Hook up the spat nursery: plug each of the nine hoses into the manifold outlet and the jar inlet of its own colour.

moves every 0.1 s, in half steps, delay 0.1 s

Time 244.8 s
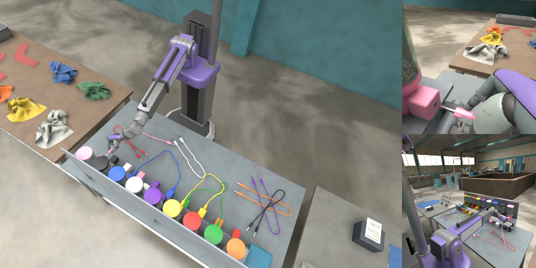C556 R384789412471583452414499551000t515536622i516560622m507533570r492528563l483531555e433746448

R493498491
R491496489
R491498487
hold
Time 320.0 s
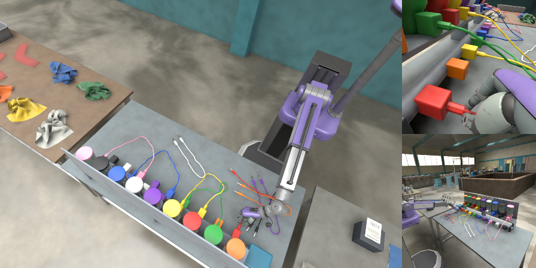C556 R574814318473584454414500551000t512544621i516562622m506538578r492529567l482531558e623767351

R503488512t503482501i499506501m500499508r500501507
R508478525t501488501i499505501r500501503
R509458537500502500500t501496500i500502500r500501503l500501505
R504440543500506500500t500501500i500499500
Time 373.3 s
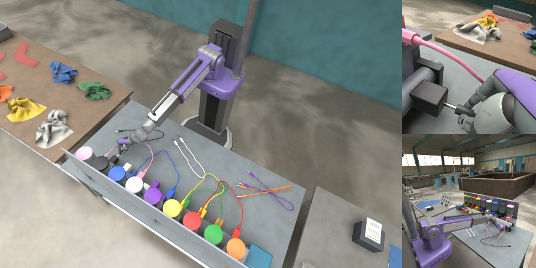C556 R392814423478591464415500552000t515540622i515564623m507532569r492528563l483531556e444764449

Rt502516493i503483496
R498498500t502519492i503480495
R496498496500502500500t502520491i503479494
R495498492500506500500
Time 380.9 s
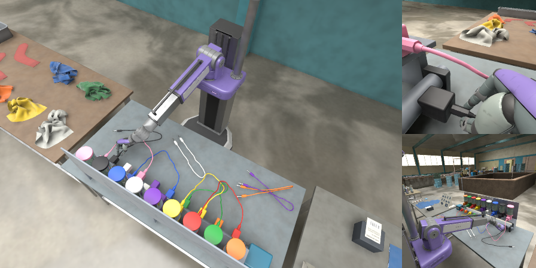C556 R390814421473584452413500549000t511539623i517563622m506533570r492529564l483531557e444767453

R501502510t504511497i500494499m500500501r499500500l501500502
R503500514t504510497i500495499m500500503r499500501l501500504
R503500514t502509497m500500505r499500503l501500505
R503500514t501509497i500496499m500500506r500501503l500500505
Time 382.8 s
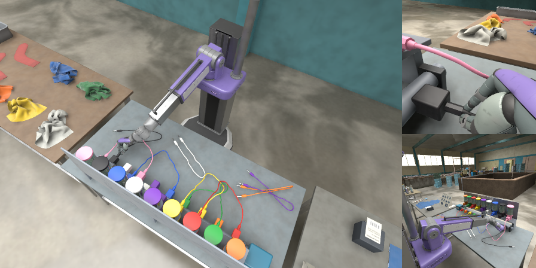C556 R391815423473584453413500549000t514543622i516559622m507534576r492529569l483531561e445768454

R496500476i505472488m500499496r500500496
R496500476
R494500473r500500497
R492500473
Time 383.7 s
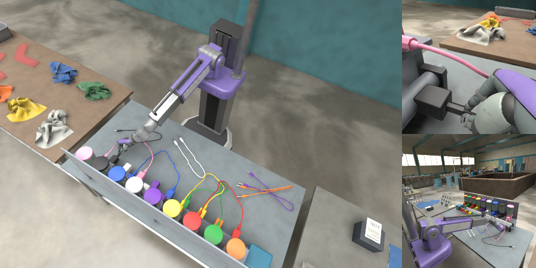C556 R391815422473584454414500551000t512544621i516560622m506535574r492528565l483531557e445768452

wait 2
R495500488500498500500t506526486i505473489m501499498
R494496481498496502500t504510494i502486496m500500502r500500503l500500502
R493496485498494502500t503491499i500501500m500500507r499502510l500500508
R499494492t502484501i499507501m500501507r499502509l499501512
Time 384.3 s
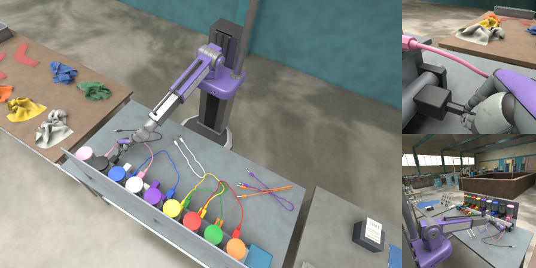C556 R391815422473585454414500551000t512544621i516560622m506535575r492528566l483531557e445767452

R502492502t503484501i499508501m500501505
R505488514t501489501i499506501m500501503r500501503
R510476529t500497500m500501503r500501503
R511458535500502500500l500501502
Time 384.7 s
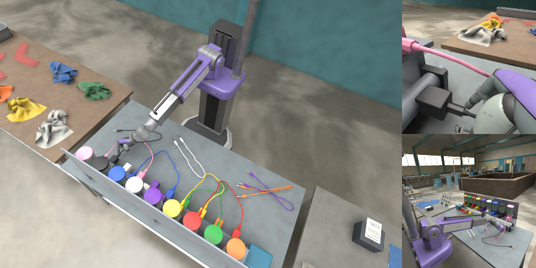C556 R391814422473584453413500549009t515528622i515568623m506536582r491531576l482531568e446766454

R508440543500510500500i500499500m500501503
R504426550498518498500m500500503
R499416560498526498500m500500504l501500501
R492416568498536498500i500499500
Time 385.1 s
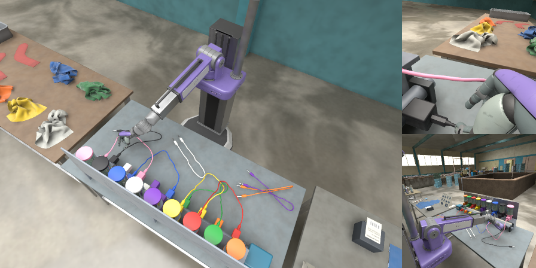C556 R393803431471584454416500554010t515528622i515568623m506536585r491531578l481532570e448757460

R488432577496544500500
R483454585496552500500
R482492591496556500500
R480526597498558498500m500500499
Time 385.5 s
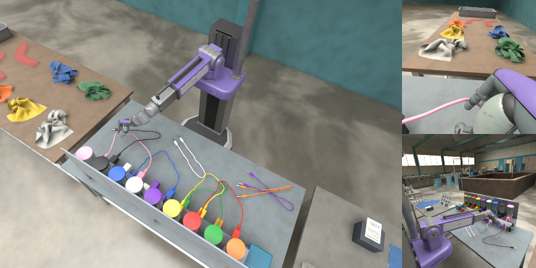C556 R391790445460583461434503575006t515528622i516562622m506536588r491532578l482532570e448745464

R482556593496556498500i499506501
R483574585496552500500i500502500
R484580571498544500500
R487576559500536500500i500499500
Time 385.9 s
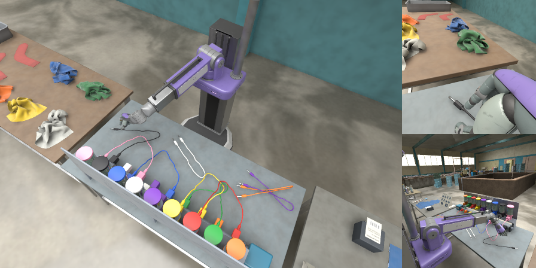C556 R387799464449583476467506594009t515528622i515568623m506536587r491532578l482532570e442752468

R491556541500526500500
R496536528500518500500
R499516514
R500506506
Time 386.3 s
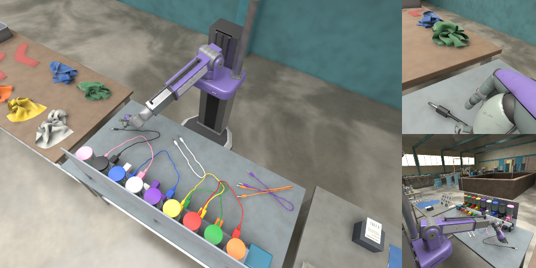C556 R385811473445582486486507599009t515528622i515567623m506536587r491532578l482532570e437763470

R500500502
hold
hold
R492504501498504500500i500501500
R482510502498506500500
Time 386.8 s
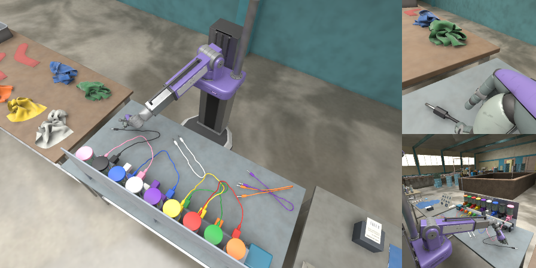C556 R385812474445583487487506599009t515528622i515567623m506536587r491532578l482532570e437763470

R463520505500510500500
R451528506500514500500
R447536506500516500500
R450538504498516498500
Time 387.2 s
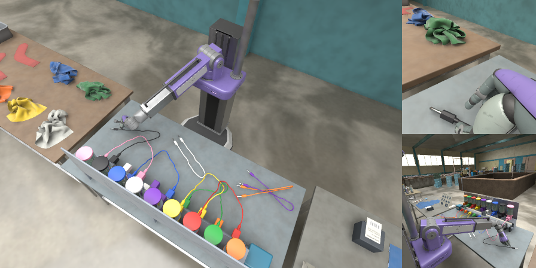C556 R377816475444583491495507600009t515528622i515567623m506536587r491532578l482532570e429767468

R464536503
R478532502500506500500
R490522503
R496514502
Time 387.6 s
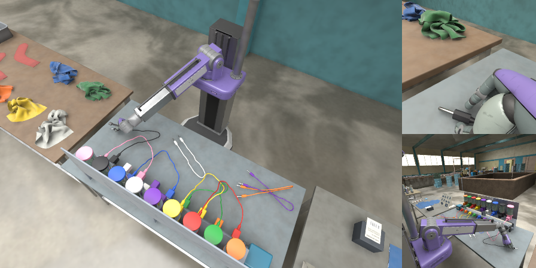C556 R370824475444583495502507600009t515528622i515567623m506536587r491532578l482532570e420773465

hold
hold
Rt500503500i500496499
R500502502498500502500t500505500i500494499
Ri500496499
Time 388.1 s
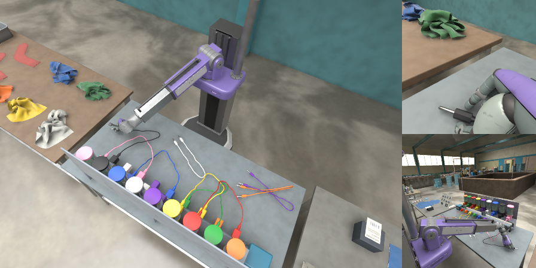C556 R370824476444583495502507600008t515528622i516567623m506536587r491532578l482532570e419775465

R500500500500500500500t500504500i500499500
Rt500504500i500501500
R500500500500500500500t500504500
R500500500498500500500t500504500
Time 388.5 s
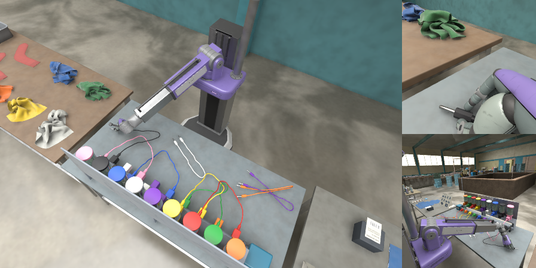C556 R370825476444583496502507600002t515534622i516564622m506536587r491532578l482532570e419775465

Rt500504500
Rt499504500i499501500
Rt499500500i499505501
Rt500508496i500496499m500499498r500499498l501500499
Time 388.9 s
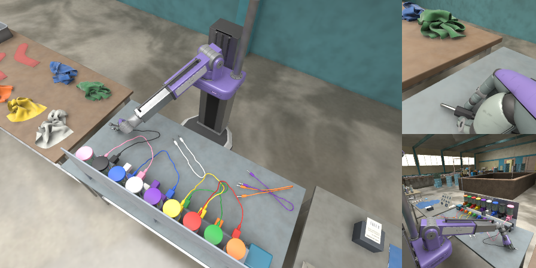C556 R370824475444582495502507600000t516537622i516565622m506536587r491532578l482532570e419775465

R502502502500500502500t501516492i502486496m500498496r500499496l501499497
Rt503521490i504479494m500498496l502499496
R500500500m500498496r500499496l502499496
Rm500498496r500499496l502500496
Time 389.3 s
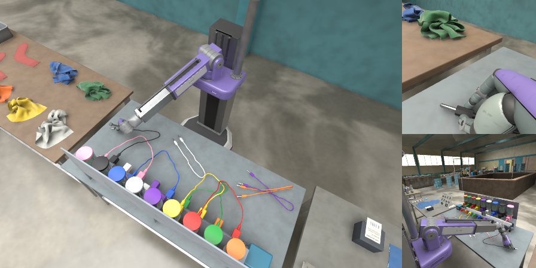C556 R370825476443582495502507600000t515540621i516564622m506535585r492531576l482531568e420776465

Rt502515493i501484495m500498496r500499496l501499496
Rt501508497i499491498m500498496r500499496l501499496
R502494502t502510496i500489497m501499496r500499496l501499496
R502486502t502512496i500488497m501499496r500499496
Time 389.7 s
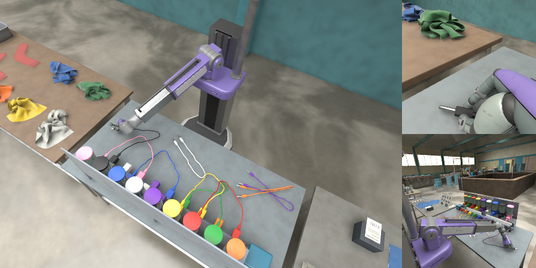C556 R370825475443582495502507600000t515539621i517564622m506533581r492529572l484530562e419776465

R502470500t502513495i501486496m500499496r500499496
R502452498500496498500m500499496r500499496l500501499
R504430496500492498500m500499496r500500496
R507410493500488500500i502487497m500499496l500501499
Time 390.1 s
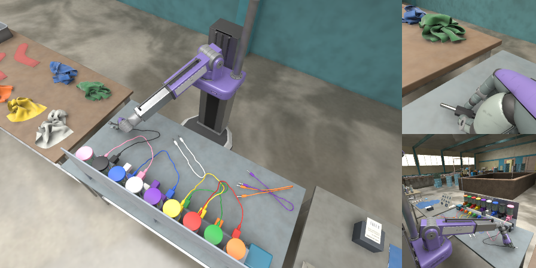C556 R370820475443582495501507600000t516539621i516564622m507533577r492528568l484530559e420771465

R513396483502482500500m500499496r500500497l500501499
R520388474502474498500
R527388462502468498500t502516493i503482495m500500497r500500497
R534392451502466498500t503520491i504479493
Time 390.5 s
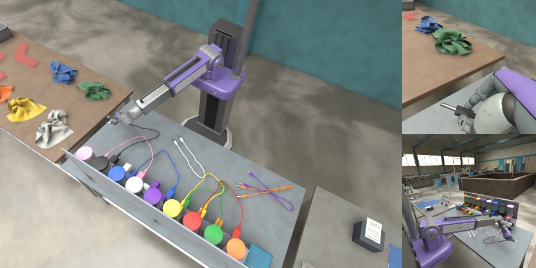C556 R373800472445583489489506599000t516539621i516564622m507532572r492528565l483531557e425754466

R539406439502462498500t503523488i504475491m500501498
R548420428504458498500t504526486i504472489
R555442420504456498500t504529483i504469487
R560462409504454498500t505531482i506468486
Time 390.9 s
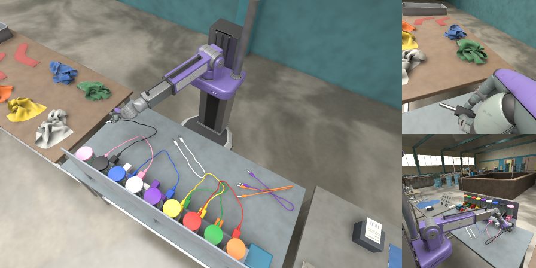C556 R380781459451584477464505593000t516540621i516563622m507532570r492528564l483531556e435738464

R562480405504452498500
R564494401504452500500t505530483
R567504399502454500500
R567512399502458500500
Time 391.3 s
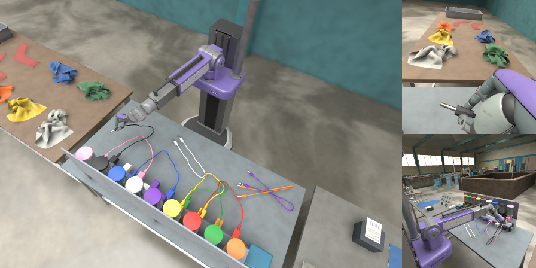C556 R393776440461586466437502577000t516540621i516563622m507533570r492528564l483531556e448733457

R564518401502464500500
R564524401502470500500
R554528408500480498500
R537532417500488498500
